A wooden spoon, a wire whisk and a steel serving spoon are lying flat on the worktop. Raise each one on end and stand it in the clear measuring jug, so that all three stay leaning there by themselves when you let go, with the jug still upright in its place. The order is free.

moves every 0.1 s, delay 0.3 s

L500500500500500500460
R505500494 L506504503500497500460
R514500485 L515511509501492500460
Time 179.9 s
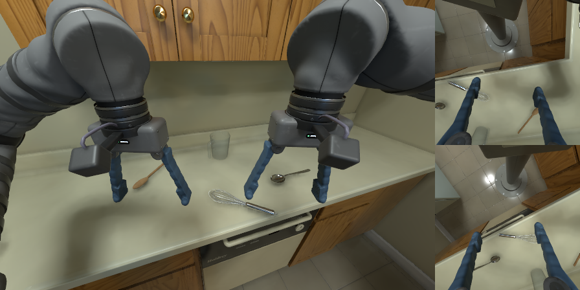C531 R534560300500600500400500505124e614516287 L467563300500600500400500504124e390529309

R525500473 L526519515501487500500
R534500463 L536526521501482500460
R534500462 L541530524501479500460
R529500467 L544532526502477500472
R520500478 L544533527502476500500
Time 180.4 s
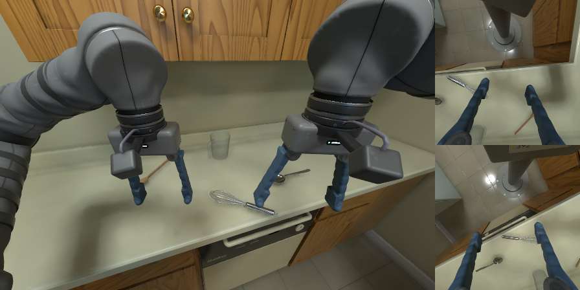C531 R539560294500600500400500505124e618516284 L473567303500600501400500494081e394530312

R510500489 L544533527503476500500
L544533526503477500500e542522519
L545533526503477500500e543523517
L545533526502477500500e543524515
L545533527502476500500
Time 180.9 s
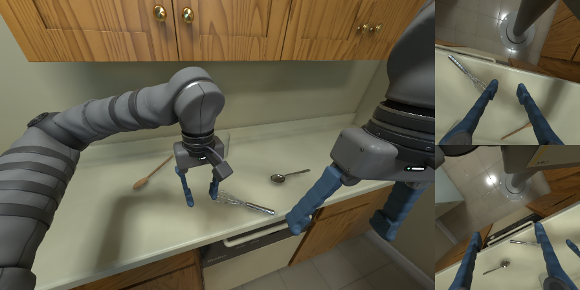C531 R549560283500600500400499505124e629519274 L494583316498600502410499457046e415539325

L544533527502476500500
L544532527502477500500
L544532527502477500500
L544533526502477501500
L544533526503477501500e546523500
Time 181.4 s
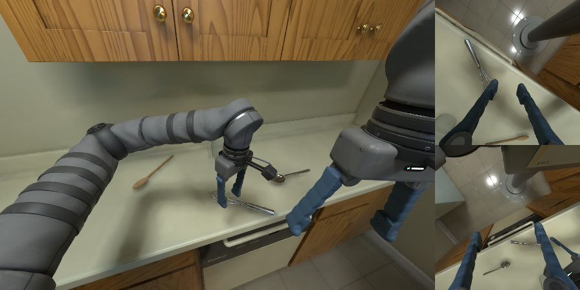C531 R549560283500600500400500505124e629519274 L513597328495600503431499428046e434548330

L544533526503477501500
L540529524502479500500
L532523520502483500500
R500500499 L521516513501488500500
L511508507
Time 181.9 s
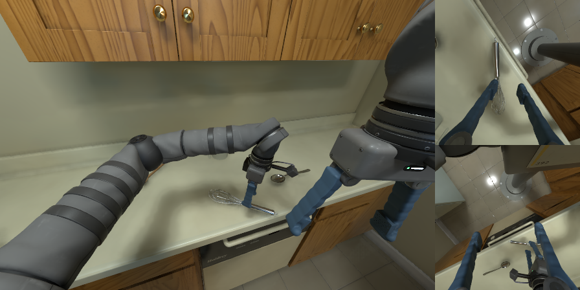C531 R549560283500600500400500505124e629519274 L532611339492600502460499408046e455557330

hold
L501500501501500499500
hold
hold
L500506500
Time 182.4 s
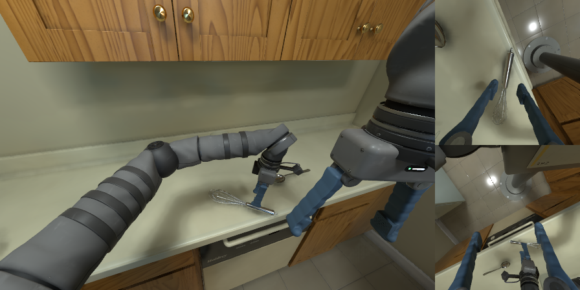C531 R549560283500600500400500505124e629519274 L538616343491600502470499405046e461559329

L499514500
L499524500
L499530501
L499530501e499523499
L499526501
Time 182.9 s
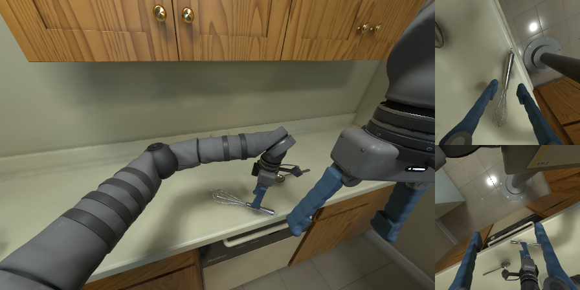C531 R549560283500600500400500505124e629519274 L538618343491600502469500405046e461561329

L499520500
L500515500
L500511500
hold
hold
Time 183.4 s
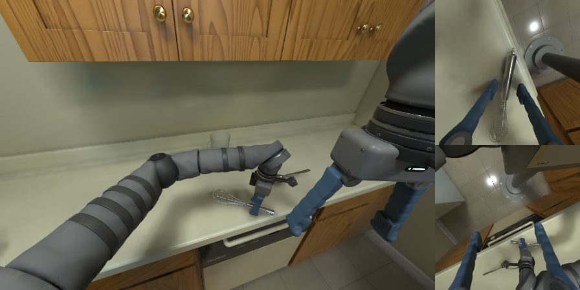C531 R549560283500600500400500505124e629519274 L537630343492600502469500405046e460569328

L500500500
hold
L500500500500500500460
L500500500500500500460
L500500500500500500460
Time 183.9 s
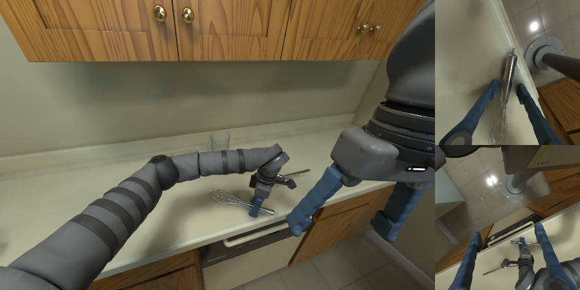C531 R549560283500600500400500505124e629519274 L537632343492600503469500405046e460570328

hold
L500500500500500500460
L500500500500500500475
hold
L500493500
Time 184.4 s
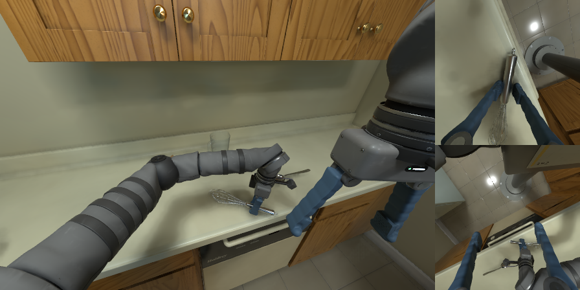C531 R549560283500600500400500505124e629519274 L537632343492600503469500405019e460570328

L500481500
L500466504500498497500
L499454511499496494500
L498451520499493489500e480485505
L497454527499491484500e473496505
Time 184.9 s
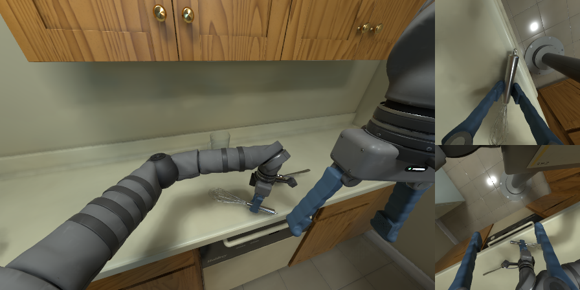C531 R549560283500600500400500505124e629519274 L537626343493600503470500405018e460567329

L496460532499490481500
L495463534500489480500
L496465535501488480500
L496465535502488480500
L495465535503488480500
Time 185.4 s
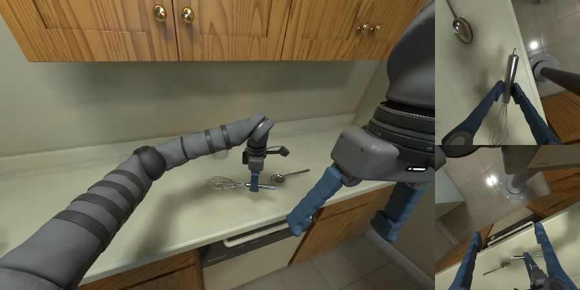C531 R549560283500600500400500505124e629519274 L536607355515599502483505402018e449564330

L495465536504489480500
L495465536506488480500e480518497
L495465536507488480500
L495465536508488480500
L495464537508488481500
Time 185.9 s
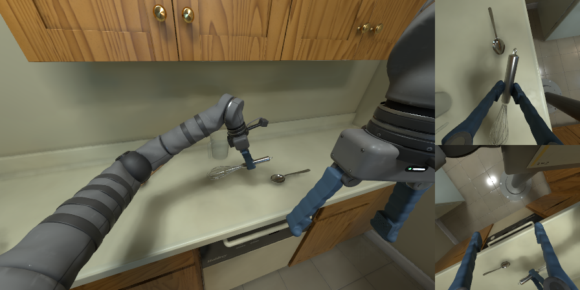C531 R549560283500600500400500505124e629519274 L534593369541591510501510401018e440568330

L495464536509489481500
L494463536510489482500
L494464536511488482500e496519496
L494463537511488482500e498517496
L494464537512488483500e495512497
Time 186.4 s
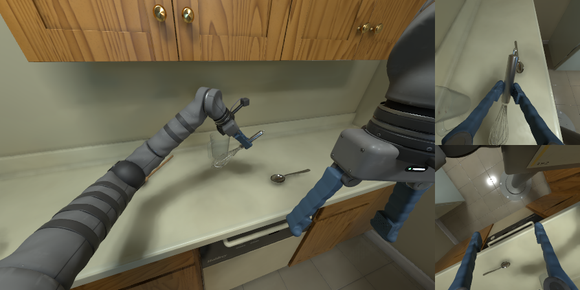C531 R549560283500600500400500505124e629519274 L531576386563571531525520405018e432576328

L493463536513488484500e495510497
L493463536514488484500e498511497
L494463536515488485500e499509498
L493464537516488486500e500508498
L491465537516488486500
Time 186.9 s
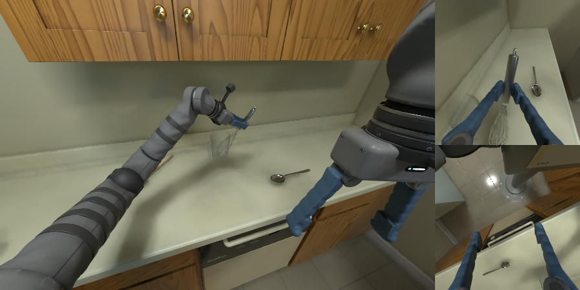C531 R549560283500600500400500505124e629519274 L529561401570549552545526415018e431580327

L486469540516488487500
L480476545517488488500
L476485544515490490500
L476494538513492492500
L482499526508494495500
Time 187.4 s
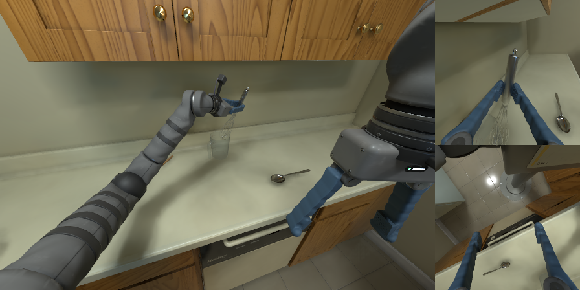C531 R549560283500600500400500505124e629519274 L523545420565517574567533433018e433585326

L490501514
L496500505502498499500
hold
hold
L500502500
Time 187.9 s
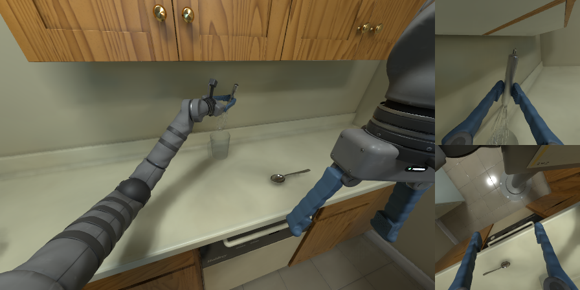C531 R549560283500600500400500505124e629519274 L516543430560503580574536443018e435590325

L500511500
L500522500500500501500
L500536501501500501500
L500546501501500502500
L499552501502501502500
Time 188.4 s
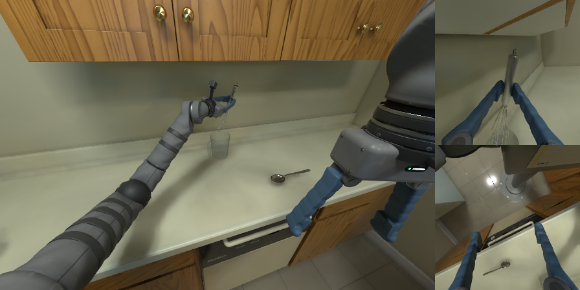C531 R549560283500600500400500505124e629519274 L516546431560503580574536443018e435591325

L499551501
L500546500502500502500
L501540500502500503500
L502533499502500503500
L501528499502500503500
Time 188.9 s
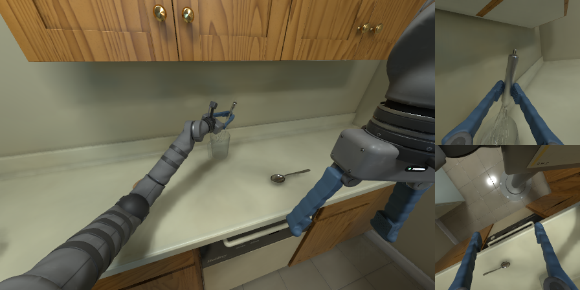C531 R549560283500600500400500505124e629519274 L516568431560503580573539444018e433603318

L502525498502500503500
L502524498502500503500
L502521499
L501516499501500502500
L501510499
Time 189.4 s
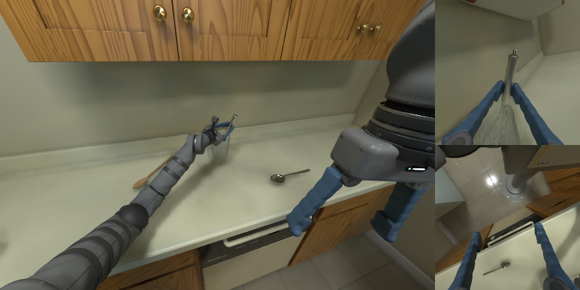C531 R549560283500600500400500505124e629519274 L517580430560503580571545445018e433609315

hold
L500501500
hold
hold
L500500500500500500528
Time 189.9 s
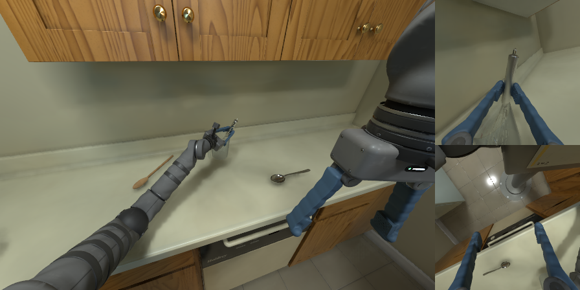C531 R549560283500600500400500505124e629519274 L517585430560504580570546446018e433611314

hold
hold
hold
hold
hold
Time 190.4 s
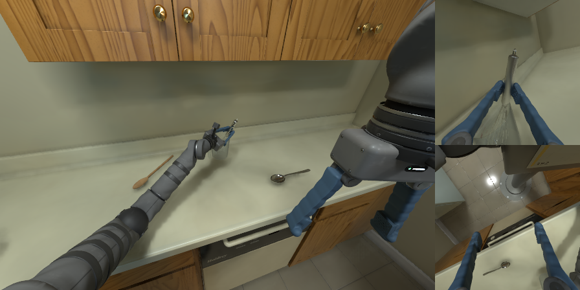C531 R549560283500600500400500505124e629519274 L517585430560504580570546446028e433611314

hold
L500500500
hold
hold
L491498489500500500482
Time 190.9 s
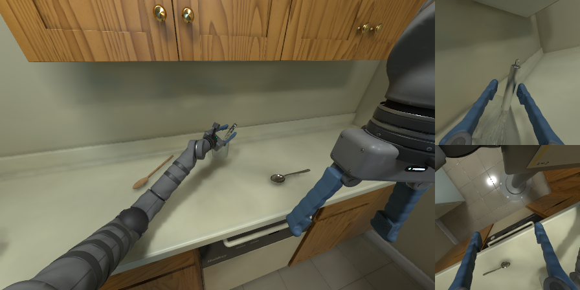C531 R549560283500600500400500505124e629519274 L517585430560504580570546446047e433611314

L482497476
L473498461498500501500
L473499452494501503500
L484504455489502506500
L498509463484503509500
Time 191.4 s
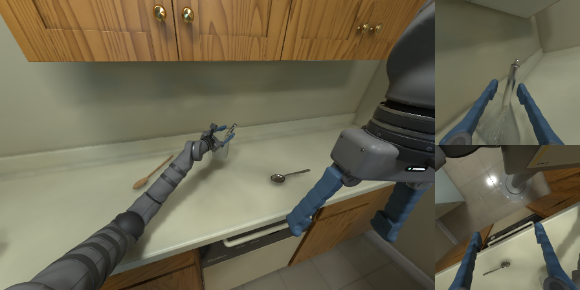C531 R549560283500600500400500505124e629519274 L512584423559504580570546446046e427615310

L499498501500500500500
hold
L499498498
hold
hold
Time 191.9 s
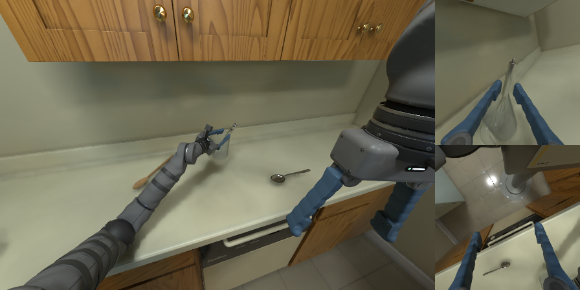C531 R549560283500600500400500505124e629519274 L510583418560506580570546445029e424616308

L503501497496500502500
L507502494491501504500
L512502490486502507500
L515502487483502509500
L517503485481502511500
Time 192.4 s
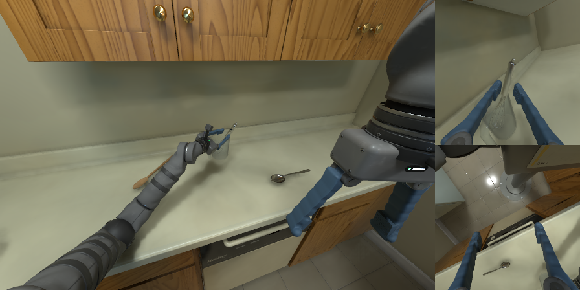C531 R549560283500600500400500505124e629519274 L510584417560511579569544442029e424615309

L518505484481503512500
L523509482481503513500
L531514479481503513500e511454526
L541521476482502513500e515448526
L546526475483502513500e520445524
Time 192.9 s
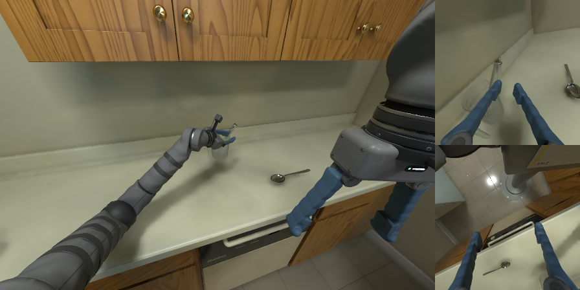C531 R549560283500600500400500505124e629519274 L518586411558540570560537429029e425601318

L549530475485502513500e528447521
L550531476486502512500e537451516
L550531476486502512500e547460511
L551531475487502512500e554465506
L551531475488502513500e562472501
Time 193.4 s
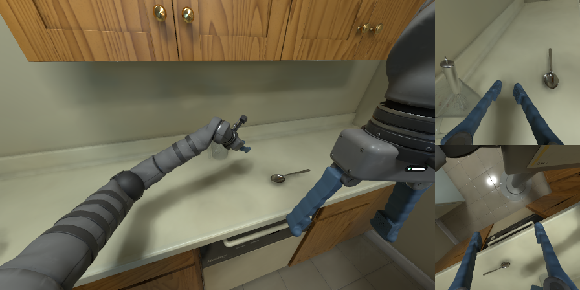C531 R549560283500600500400500505124e629519274 L539597400550566556551529419029e435579328

L551531475488502513500
L551530475488502513500
L551529475489502512500
L543525479491502511500
L533519483493501508500
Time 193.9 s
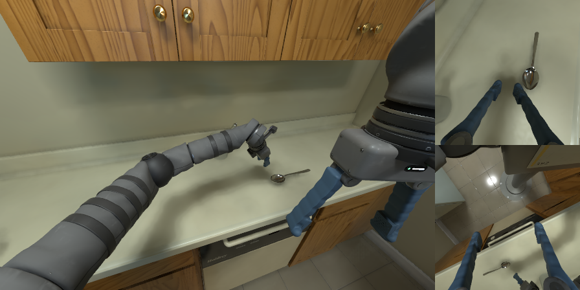C531 R549560283500600500400500505124e629519274 L561611390537584539544521413029e463568328

L518511490496500505500
hold
hold
hold
L501500501
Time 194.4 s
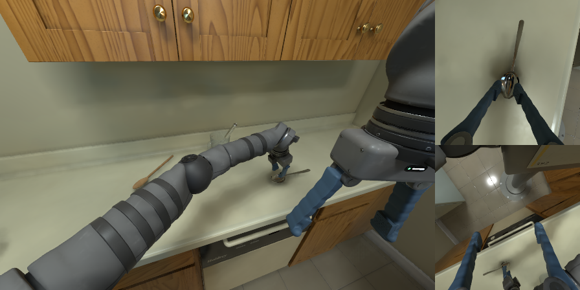C531 R549560283500600500400500505124e629519274 L574619384528591530541517410029e486564320

hold
hold
L500500500
L500502500500500500472
L500512501
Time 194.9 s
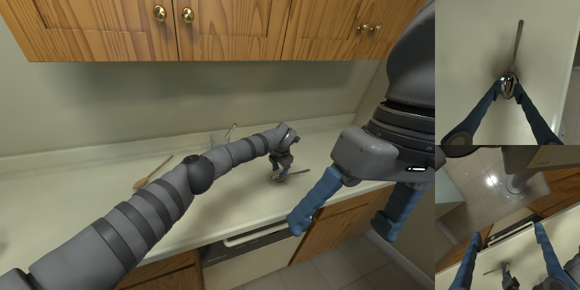C531 R549560283500600500400500505124e629519274 L575619384528591530541517410029e486564319

L501522501
L501528501
L501527501
L501523500
L500517500
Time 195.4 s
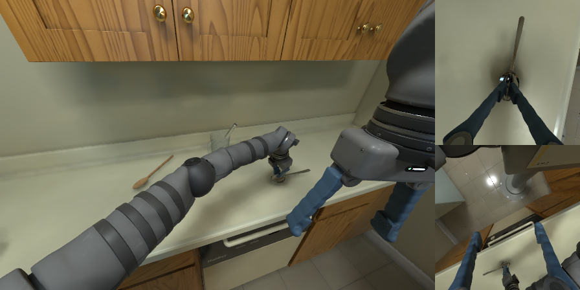C531 R549560283500600500400500505124e629519274 L575625384527591530541517410000e487567319

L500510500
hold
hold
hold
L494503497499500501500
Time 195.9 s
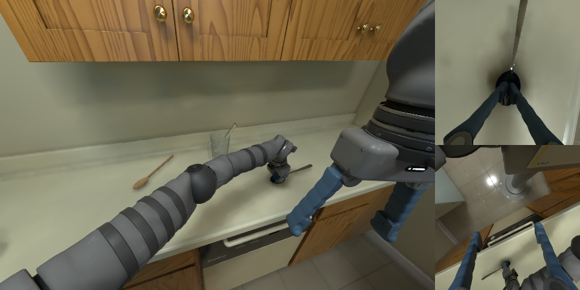C531 R549560283500600500400500505124e629519274 L575631384528591530541518410000e488570318

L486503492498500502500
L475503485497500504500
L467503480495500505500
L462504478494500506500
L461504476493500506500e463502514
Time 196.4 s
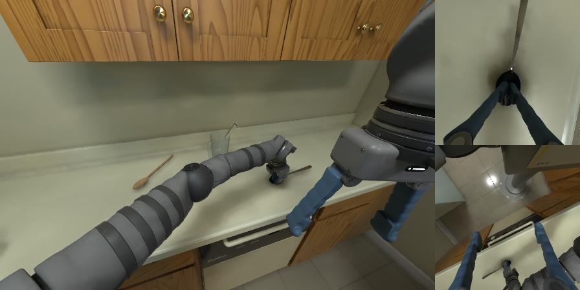C531 R549560283500600500400500505124e629519274 L571631382526592529540518410002e482571321

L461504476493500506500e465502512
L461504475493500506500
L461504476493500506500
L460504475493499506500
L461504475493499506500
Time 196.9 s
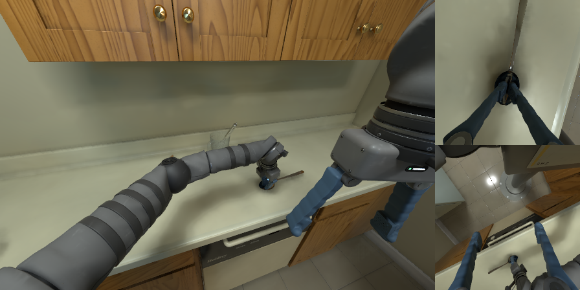C531 R549560283500600500400500505124e629519274 L555631372519596522539514409004e466571327

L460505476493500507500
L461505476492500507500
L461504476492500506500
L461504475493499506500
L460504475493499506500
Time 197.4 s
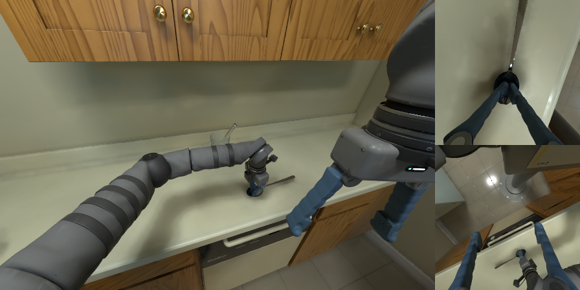C531 R549560283500600500400500505124e629519274 L539632361510599514538509408000e452569330

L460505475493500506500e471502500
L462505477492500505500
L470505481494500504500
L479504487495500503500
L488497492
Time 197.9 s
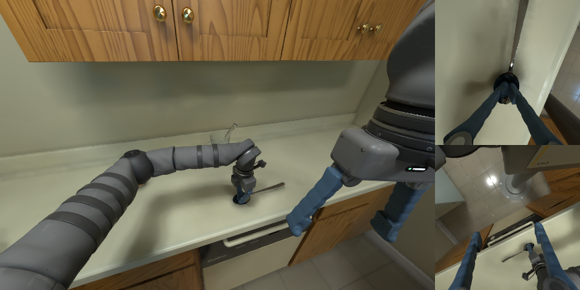C531 R549560283500600500400500505124e629519274 L523632351503600505538503407000e439568330

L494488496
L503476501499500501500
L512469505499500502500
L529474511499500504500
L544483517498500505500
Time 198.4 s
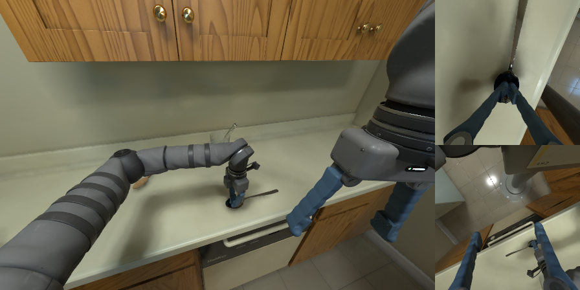C531 R549560283500600500400500505124e629519274 L518628348501600501538500407000e436565330

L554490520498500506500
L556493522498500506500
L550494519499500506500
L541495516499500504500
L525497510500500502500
